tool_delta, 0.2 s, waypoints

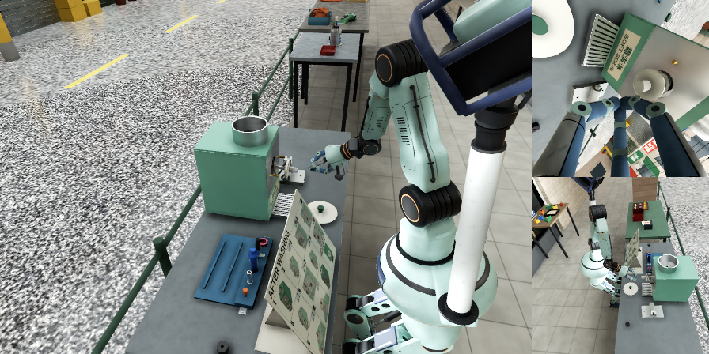R 148 764 1088, -72 62 31, -58 -79 21, 0, tips 0 -9 145, 6 3 145, -6 3 145. Base. Camera 1714, -2 59 80, 100 4 0

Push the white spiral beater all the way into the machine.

R519501516489514494500t500501500i498500499m501500499 B500500500
